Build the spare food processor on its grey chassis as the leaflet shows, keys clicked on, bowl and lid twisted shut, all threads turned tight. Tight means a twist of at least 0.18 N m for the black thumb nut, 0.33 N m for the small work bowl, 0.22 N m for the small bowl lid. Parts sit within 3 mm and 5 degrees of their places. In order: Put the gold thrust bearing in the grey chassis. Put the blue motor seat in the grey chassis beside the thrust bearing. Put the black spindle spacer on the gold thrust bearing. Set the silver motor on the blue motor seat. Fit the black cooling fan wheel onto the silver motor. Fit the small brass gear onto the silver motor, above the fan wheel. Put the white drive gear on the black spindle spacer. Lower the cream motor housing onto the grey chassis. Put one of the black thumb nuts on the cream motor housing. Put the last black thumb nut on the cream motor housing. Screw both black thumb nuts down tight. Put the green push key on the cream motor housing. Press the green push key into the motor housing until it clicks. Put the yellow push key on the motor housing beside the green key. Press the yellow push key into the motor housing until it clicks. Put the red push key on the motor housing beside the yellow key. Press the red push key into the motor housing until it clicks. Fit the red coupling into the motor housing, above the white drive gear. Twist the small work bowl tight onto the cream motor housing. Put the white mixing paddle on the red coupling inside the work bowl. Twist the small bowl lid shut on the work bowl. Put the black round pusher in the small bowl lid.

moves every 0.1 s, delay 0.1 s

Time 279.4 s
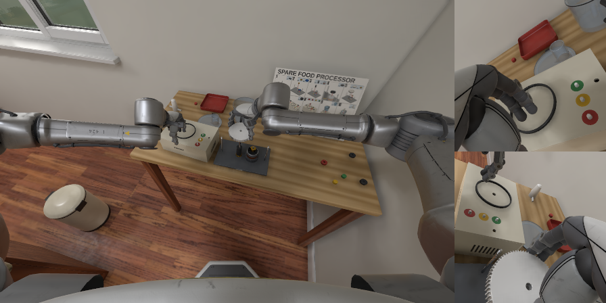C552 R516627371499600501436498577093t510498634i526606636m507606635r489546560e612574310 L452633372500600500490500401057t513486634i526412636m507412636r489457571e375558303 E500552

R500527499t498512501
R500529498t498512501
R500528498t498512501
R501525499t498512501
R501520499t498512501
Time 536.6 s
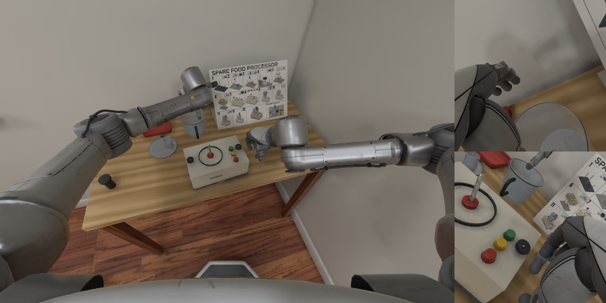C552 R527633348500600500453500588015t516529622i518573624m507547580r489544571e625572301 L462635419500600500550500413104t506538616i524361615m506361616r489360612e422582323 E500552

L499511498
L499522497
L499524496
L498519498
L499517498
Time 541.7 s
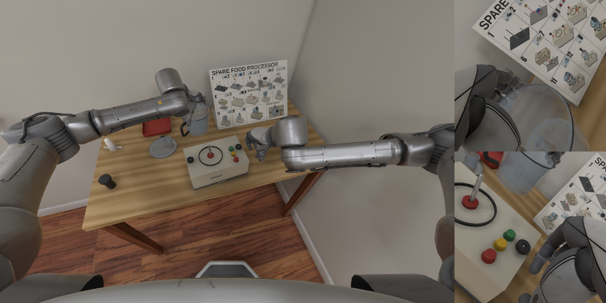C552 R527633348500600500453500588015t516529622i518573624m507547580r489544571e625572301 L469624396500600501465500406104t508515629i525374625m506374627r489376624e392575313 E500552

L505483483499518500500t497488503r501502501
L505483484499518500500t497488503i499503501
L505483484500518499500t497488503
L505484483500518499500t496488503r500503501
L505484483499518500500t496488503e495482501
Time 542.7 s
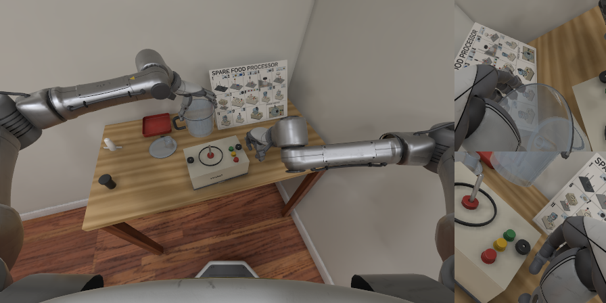C552 R527633348500600500453500588015t516529622i518573624m507547580r489544571e625571301 L474609378500600500414500448104t508516629i525374625m507374627r489375624e383559311 E500552

L506483484500518500500t496487503m500506502
L506484484499518500500t496487503
L505483484499518500500t496487503
L505483483499518500500t496488502
L506484483500518500500t496488502r501503501
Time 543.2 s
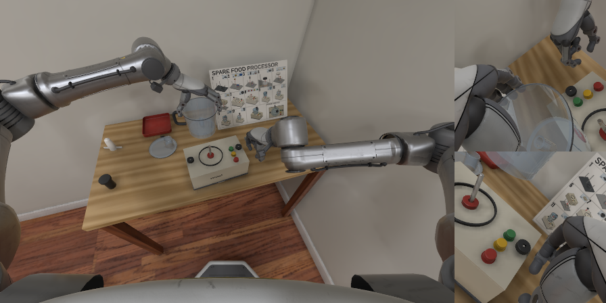C552 R527633348500600500453500588015t516529622i518573624m507547580r489544571e625571301 L476601370499600500402500480104t508515629i525374625m507374627r489375624e384554312 E500552

L506484483500518500500t496488502
L506484484499518500500t496488502
L506483484499518500500t496489503
L506484483499518500500t496489503
L505485483499518500500t496489503
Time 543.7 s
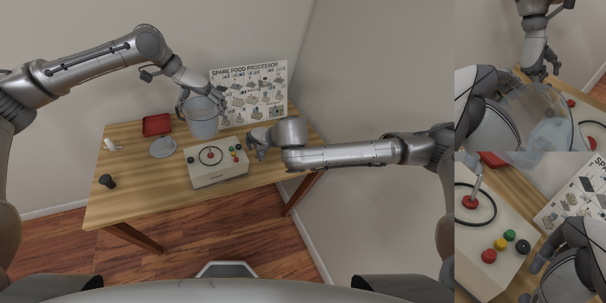C552 R527633348500600500453500588015t516529622i518573624m507547580r489544571e625571301 L479594361500600501401500513104t508515629i525374625m507374627r489375624e386551314 E500552

L505490484499518500500t496488502e511496508
L506497484499517500500t496488502
L505510485499516500500t496488502
L504525487500513500500t495489502
L503533491500509500500t495489502
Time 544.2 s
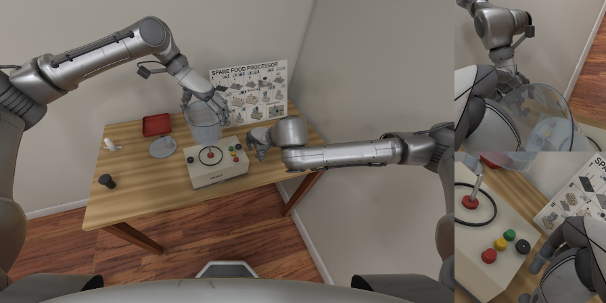C552 R527633348500600500453500588015t516529622i518573624m507547580r489544571e625571301 L482597354500600500409500542104t508514629i525374625m507374627r489375624e390554316 E500552

L501532495t495489503
L500523497500501500500t495488503
L499510498t495488503m500506501
Lt495488502
L500498499t495488502
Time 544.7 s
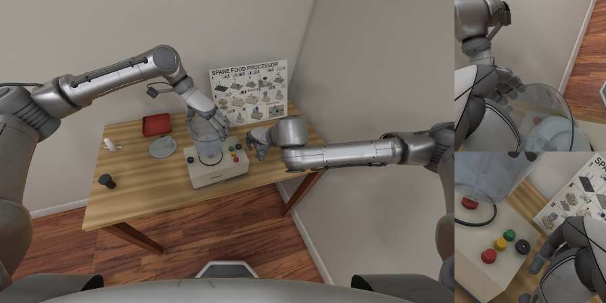C552 R527633348500600500453500588015t516529622i518573624m507547580r489544571e625571301 L482607353500600500411500546104t508515629i525374625m507374627r489375624e391560316 E500552

Lt495488502
Lt495488502
Lt495488503
Lt495488503
Lt495488503
L501499498500501500500t495488502i500503501
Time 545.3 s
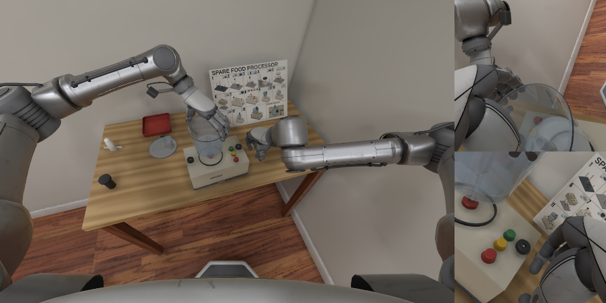C552 R527633348500600500453500588015t516529622i518573624m507547580r489544571e625571301 L482607353500600500411500546104t508515629i525374625m507374627r489375624e391560316 E500552

L502500498500502500500t495488502
L502502498500502500500t495488502
L501503498t495488503
L500504498t495488503
L500504499t495488503
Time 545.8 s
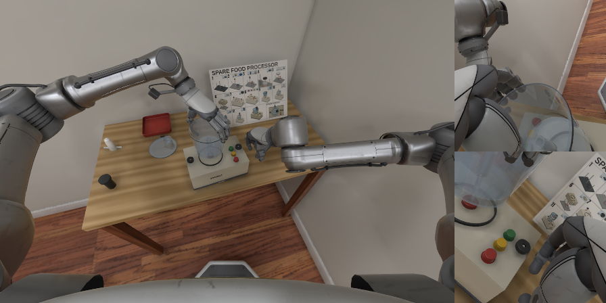C552 R527633348500600500453500588015t516529622i518573624m507547580r489544571e625571301 L483609352500600500412500548104t508515629i525374625m507374627r489375624e392561316 E500552

L500503499t495488502
Lt495488502
Lt494488502
Lt494488503
Lt494488503
L499505498t494488502e502501501
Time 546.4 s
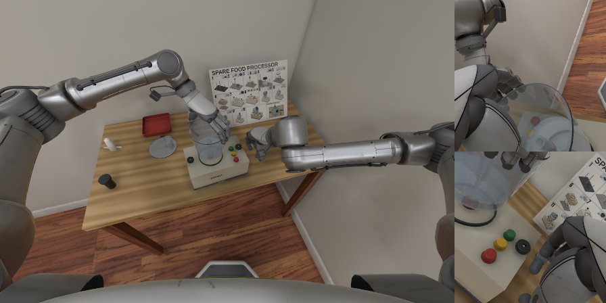C552 R527633348500600500453500588015t516529622i518573624m507547580r489544571e625571301 L483610353500600500412500548104t508515629i525374625m507374627r489375624e392562316 E500552

L499516498t494487502e502506500
L500522499t494488502
L500521499t494488502r501503501
L500515499t494488502
L500510498t494488503
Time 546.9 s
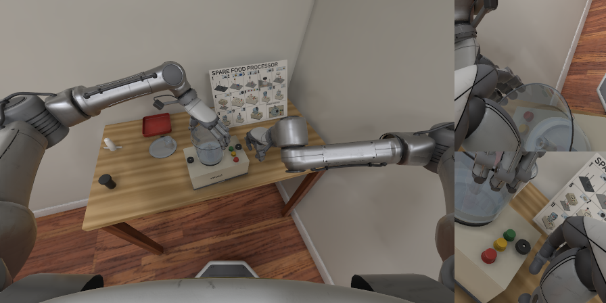C552 R527633348500600500453500588015t516529622i518573624m507547580r489544571e625571301 L483620353500600500412500548104t508514629i525374625m507374627r489375624e393567316 E500552

L500505498t494488503
Lt494488502
L500499499t494487502
Lt494487502
Lt494488502
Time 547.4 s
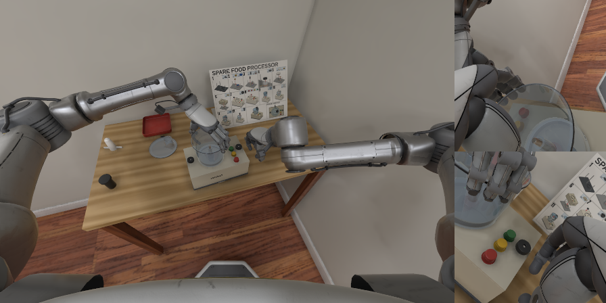C552 R527633348500600500453500588015t516529622i518573624m507547580r489544571e625571301 L483622353500600500412500548104t508515629i526374625m507374627r489376624e393568315 E500552

Lt494481504i499506503m500508502
L501498499501501501500t494479504i499507503r500504501
L501498499501503501500t495478504m500509502
L501498499500505500500t495478503
L501498499500507500500t495478504r501503501
L501498499501511501500t495478504
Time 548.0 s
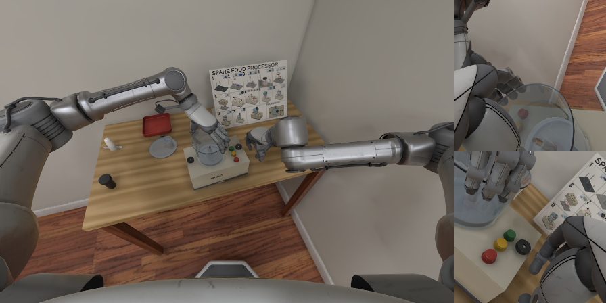C552 R527633348500600500453500588015t516529622i518573624m507547580r489544571e625571301 L483622353501600499415501552104t509514629i526375625m507374627r489376624e394568316 E500552

L500498499501515501500t494479504
L500499499500517501500t494478504
L500499500500518501500t494478504
L500499499500518501500t494478504
L500499499501516500500t494478504
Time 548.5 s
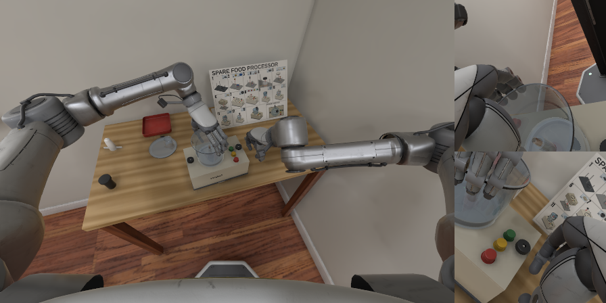C552 R527633348500600500453500588015t516529622i518573624m507547580r489544571e625571301 L482622353500600500432500574104t508514629i525375625m507374627r489376624e401568320 E500552

L500499499500514500500t494478503
L500499499500511501500t494478504
L500499498500509501500t494478504e511495506
Lt494479504
L500499498501503501500t494478503
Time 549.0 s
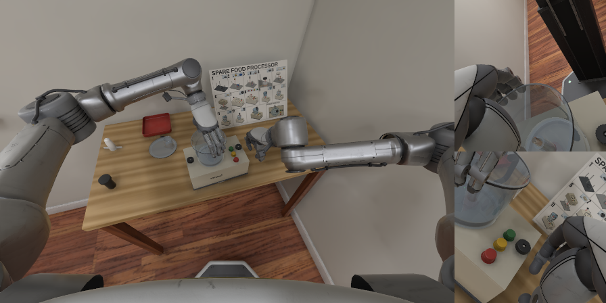C552 R527633348500600500453500588015t516529622i518573624m507547580r489544571e625571301 L482622354500600500448501585104t508514629i525375625m506374627r488376624e405566322 E500552

Lt494478503
Lt494478503m502509502
Lt493479503
Lt496490502i500503501m501505501r501502501
Lt500500501i500500501m499500500r499500500
Lt500501500i500499500m500499500r500499500
Li500499499m500499499r500499499
L501499498500502500500t500499500m501499499r501498499
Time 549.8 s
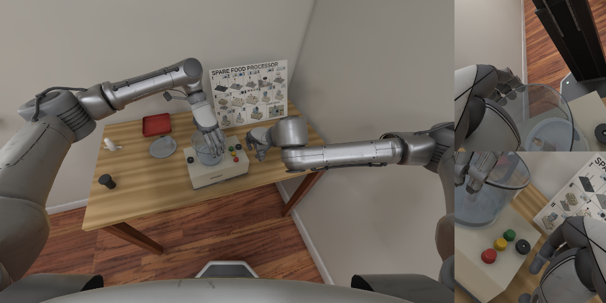C552 R527633348500600500453500588015t516529622i518573624m507547580r489544571e625571301 L482622354500600500448500586104t508517628i525373625m505373627r488375624e406566323 E500552

Lt500499500i500499498m500498498r500498498
L500499499t499505499i500495496m500495496r500495496
Lt498513495i500489492m500492494r500492493
Lt498516488i500488491m500492493r500491493
Lt499511492m501495496
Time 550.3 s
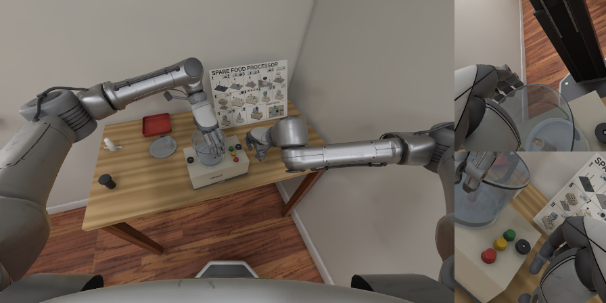C552 R527633348500600500453500588015t516529622i518573624m507547580r489544571e625571301 L482622354500600500450500586104t507524627i525365618m506366621r488368618e406566323 E500552

Li500498498
Lt499507493i500501501
L500494499t500505495i500502502r501499499
L500483499t500504496i500502503
L499476498t500502498i500502503
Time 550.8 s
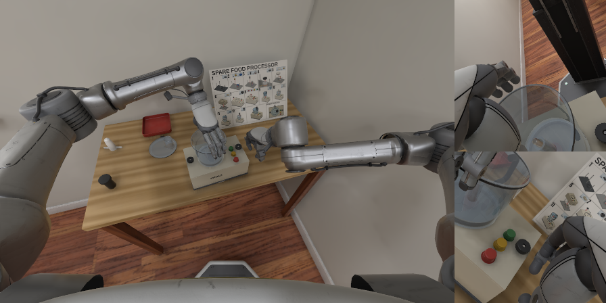C552 R527633348500600500453500588015t516529622i518573624m507547580r489544571e625571301 L482621354500600500450500586104t506534618i525361615m507363618r489363614e406565323 E500552

L499475498t500501499i500502502
L500481499
L500491499
hold
hold
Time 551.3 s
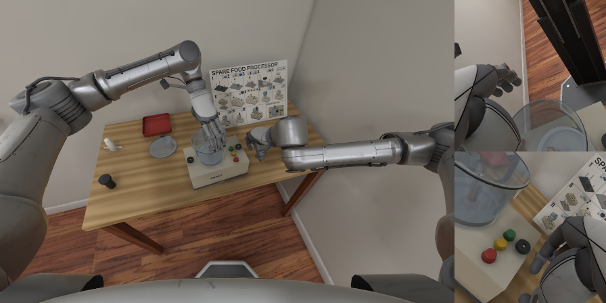C552 R527633348500600500453500588015t516529622i518573624m507547580r489544571e625571301 L482612354500600500450500586104t506535618i525364618m507363618r489363614e405561324 E500552

Lt500500501i500501501m500501500
Lt500495504i501506506m500504503r499510505
Lt501487510i501512511m500511509r498546509
Lt502480513i501518513m500516513r499583485
Lt502482510i500517511m500518513r500577461
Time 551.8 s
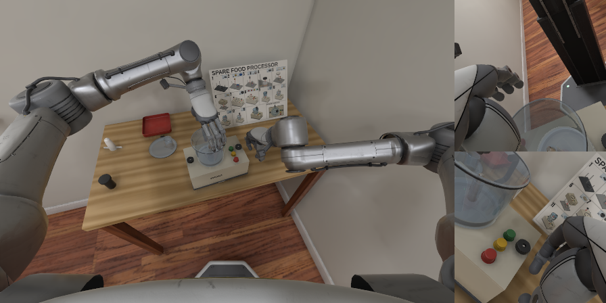C552 R527633348500600500453500588015t516529622i518573624m507547580r489544571e625571301 L482612354500600500450500586104t507526625i526372626m507370624r488394623e405561323 E500552

Lt501488505i500513506m500514508r499543452
hold
hold
Lr501500496
L494494500500498500500t501493501i500507501m500504500
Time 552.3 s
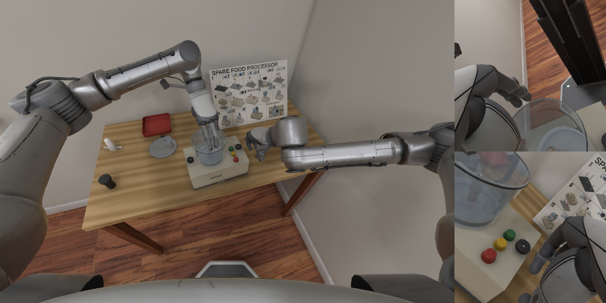C552 R527633348500600500453500588015t516529622i518573624m507547580r489544571e625571301 L482612354500600500450500586104t509510633i526388634m507387635r489456573e405561323 E500552

L484486502500494500500t502490501i500510501m500508500
L472485505500489500500t502488501i500512501m500510501
L462493507500485500500t502489500i500511500m500511500
L456500508500483500500t502490500i500511500m500511500e466495481
L455505509500482499500t502490500i500510500m500511500
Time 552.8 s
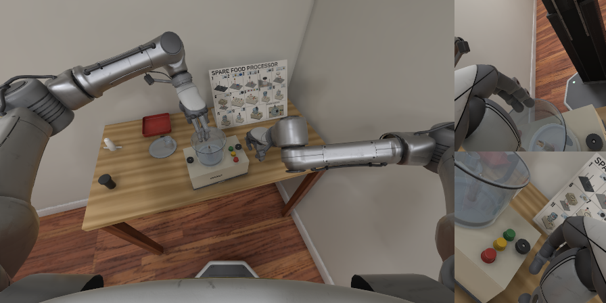C552 R527633348500600500453500588015t516529622i518573624m507547580r489544571e625571301 L469608357500600500435500576078t511495634i525404636m507400635r489456571e392558317 E500552

L455507509500482500500t502489500i500510500m500511500
L455508509500482500500t502489500i500510500m500511500
L456508509500482500500t502490500i500510500m500511500
L456508509501482500500t500497500i500505500m500510500
L456508509501482500500t500498500i500504500m500505500e479496480
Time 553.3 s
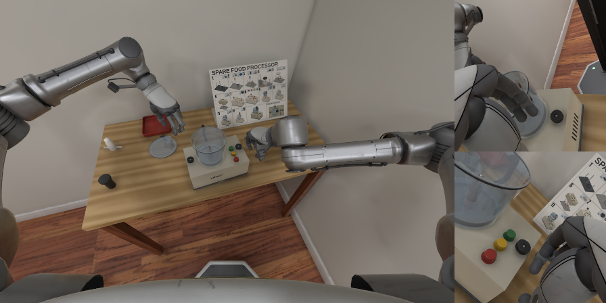C552 R527632348500600500453500588015t516529622i518573624m507547580r489544571e625571301 L445612363500600500413501549045t514480634i525420636m507417635r489456571e376558305 E500552

L456508508500482500500t500498500m500503500
L456508509500482500500t500501500i500501500m501500500
L456508509500482500500t500493499i500505499m500505499r500500499
L456508509501482500500t500499500i500500499m500501500r500501500
L456508509501482501500t500497500i500501500m500501500
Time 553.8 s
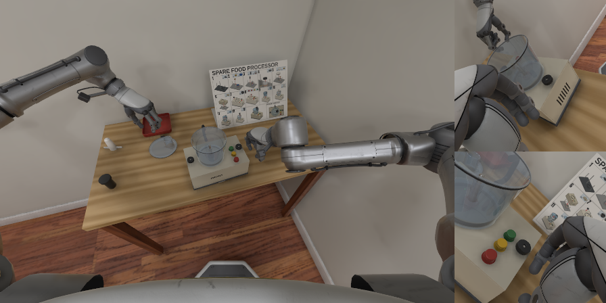C552 R527633348500600500453500588015t516529622i518573624m507547580r489544571e625571301 L421617369501600500402501517036t514476634i525424635m507423635r489456571e366557294 E500552

L457508508500482501500t500501501i500497501m500498501
L457507509500482500500e493499489
L457507509501482500500i500499500m500499500e494498492
L457508509501482500500
L457508508500482501500
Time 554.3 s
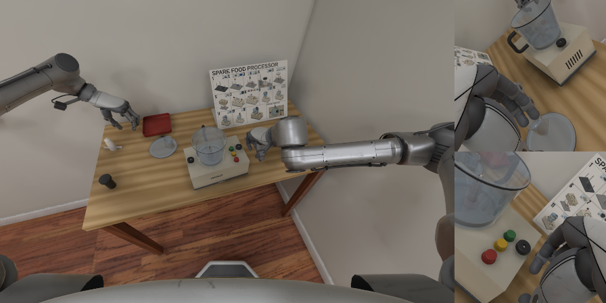C552 R527633348500600500453500588015t516529622i518573624m507547580r489544571e625571301 L397622374501600500401501483039t514477634i525422636m507422635r489457571e362557287 E500552

L457507509500482501500
L457508509501483501500
L458508509501482500500
L458508509501482500500e503503504
L458510509501482501500
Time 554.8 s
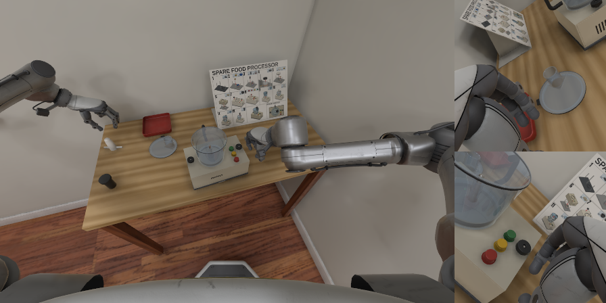C552 R527632348500600500453500588015t516529622i518573624m507547580r489544571e625571301 L373626380502600500413502451039t514477634i525422635m507422635r489457571e361559286 E500552

L458513509500482501500
L459517509500483501500
L467522507501486501500
L479525504501490501500
L490520502
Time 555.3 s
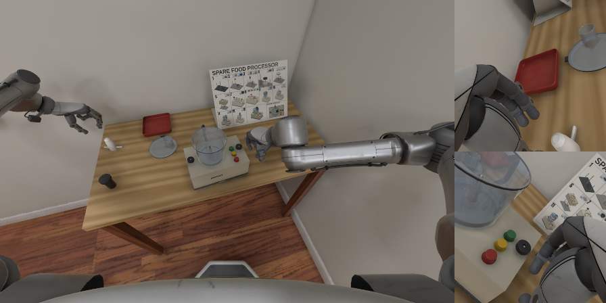C552 R527632348500600500453500588015t516529622i518573624m507547580r489544571e625571301 L352636385502600501431502428039t514477634i525422635m507422635r489457571e367566292 E500552

L498509500
L503501499500500501500
L503498498
hold
hold
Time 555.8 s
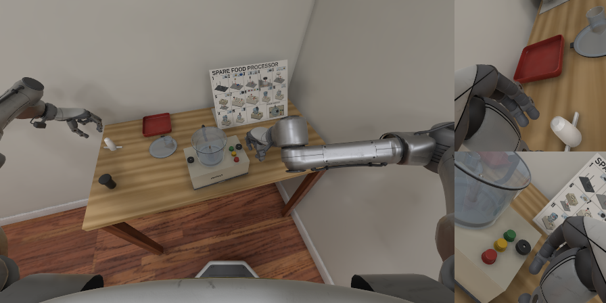C552 R527632348500600500453500588015t516529622i518573624m507547580r489544571e625571301 L350641386501600501433502426039t514477634i525422635m507422635r489457571e369567294 E500552

hold
L504498499
L504497499
hold
hold
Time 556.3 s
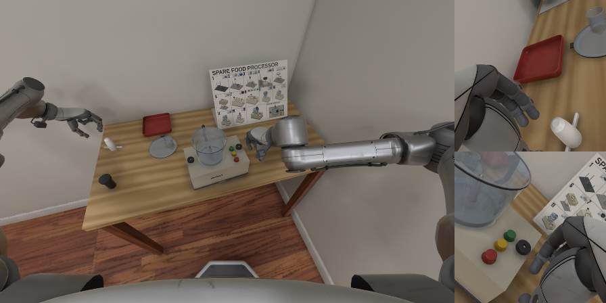C552 R527632348500600500453500588015t516529622i518573624m507547580r489544571e625571301 L350640386501600501433501426039t514477634i525422635m507422635r489457571e368567294 E500552

hold
L512507499
L522515501
L522519501e503508500
L517518501e506508503
L510516499e509510506
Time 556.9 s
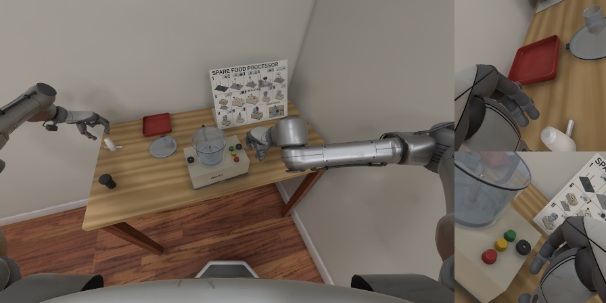C552 R527632348500600500453500588015t516529622i518573624m507547580r489544571e625571301 L357647387501600501433501426039t514477634i525422635m507422635r489457571e368570293 E500552

L504515498
L502516498
L502515498
L501508498
hold
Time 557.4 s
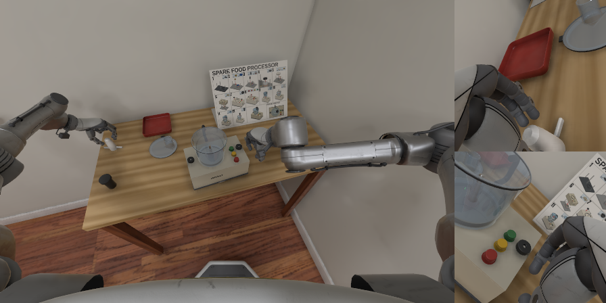C552 R527633348500600500453500588015t516529622i518573624m507547580r489544571e625571301 L359657387502600501433502426039t514477634i525422635m507422635r489457571e373576295 E500552

hold
hold
hold
hold
Lt501495500i500503500m500503500
Lt501494500i500505500m500505500
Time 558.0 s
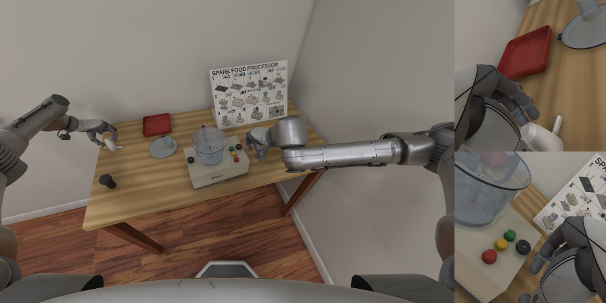C552 R527633348500600500453500588015t516529622i518573624m507547580r489544571e625571301 L359657387501600501433502426037t514476634i525422635m507422635r489457571e372576295 E500552

Lt501494500i500505500
Lt501495500i500505500m500505500
Lt501495500i500505500m500505500
Lt501496500i500505500m500505500
Lt500500499i500505500m500501500
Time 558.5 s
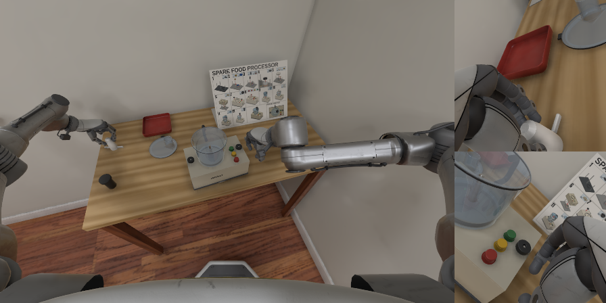C552 R527633348500600500453500588015t516529622i518573624m507547580r489544571e625571301 L359657387501600501433502426023t515469635i526430636m507430636r489457571e372576296 E500552

Lt500495498i500501499m500501499
Lt501491498i499502499m500503499r500500497
Lt501492498i499501499m500502499
Lt500495499r500500497
Lr500500497
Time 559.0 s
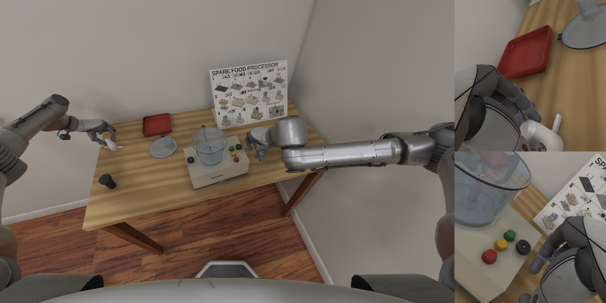C552 R527633348500600500453500588015t516529622i518573624m507547580r489544571e625571301 L359657387501600501433502426022t516468634i525429635m507429635r489457568e372576296 E500552

hold
Lt500495499r500499497
Lt500495499
Lt500495499r500499498
L502497498t500494499i500503499m500503499r500499499
L502495499t500494499r500499499
L501493498t500494498
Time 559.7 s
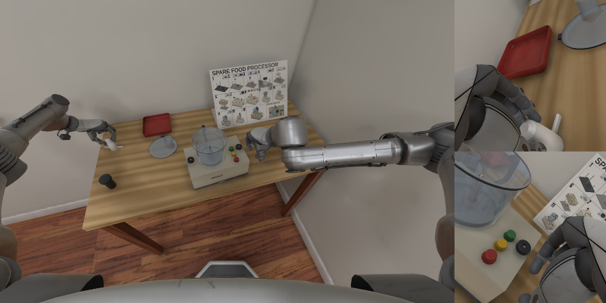C552 R527633348500600500453500588015t516529622i518573624m507547580r489544571e625571301 L359657387501600501433502426022t516468634i525430635m507430635r489455564e372575295 E500552

L502491498t500494498r500499499
L502489498t500494499
L502487498
L501485498t500494499
L502488498t500493498r500500499
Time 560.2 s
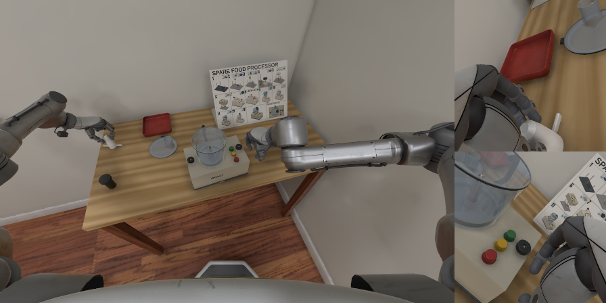C552 R527633348500600500453500588015t516529622i518573624m507547580r489544571e625571301 L359652387501600501433501426022t516468634i526430635m507430635r489454563e369572293 E500552

L502493498t500493498
Lt500494498
hold
hold
L509487497500499500500
